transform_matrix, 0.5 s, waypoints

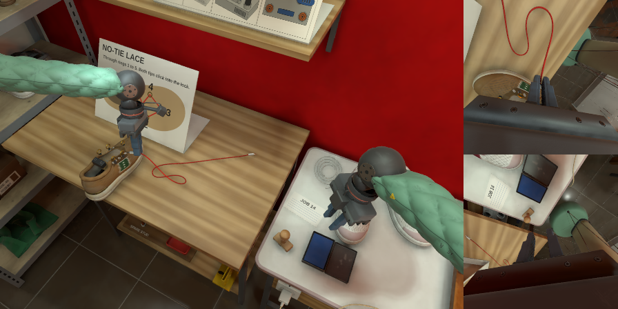R 570 -431 196, -11 24 -97, -90 -44 0, 24. L 696 156 141, -34 -5 -94, -93 -11 35, 6. Base. Camera 151 -287 928, 60 16 -79, 24 -97 -1
right matrix: 0.428 -0.897 -0.113 0.570 -0.865 -0.443 0.236 -0.431 -0.261 -0.003 -0.965 0.196; gripper: 0.024
left matrix: 0.123 -0.931 -0.344 0.696 -0.992 -0.113 -0.050 0.156 0.008 0.348 -0.937 0.141; gripper: 0.006
base: 0.000 0.000 0.000

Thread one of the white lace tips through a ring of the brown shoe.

right matrix: 0.428 -0.897 -0.113 0.569 -0.865 -0.443 0.235 -0.430 -0.261 -0.003 -0.965 0.197
left matrix: -0.025 -0.927 -0.374 0.707 -1.000 0.024 0.006 0.272 0.003 0.375 -0.927 0.162
